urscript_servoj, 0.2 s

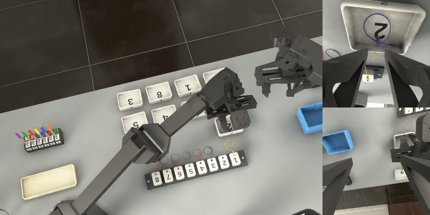R joints 52 13 68 -1 99 51, 324 -140 252, 2 0 -100, -1 100 0, 66. L joints 55 64 22 18 104 -113, 327 -25 36, -35 -3 -94, 15 -99 -3, 23. Camera -187 139 1228, 46 3 -89, -8 -99 -8
servoj([0.9043, 0.2204, 1.1913, -0.0156, 1.7192, 0.8925]) # right
rq_move(0) # right
servoj([0.9656, 1.1206, 0.3758, 0.3180, 1.8215, -1.9706]) # left
rq_move(165) # left

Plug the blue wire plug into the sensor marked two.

servoj([0.9529, 1.0722, 0.4953, 0.3315, 1.7276, -1.9731]) # left
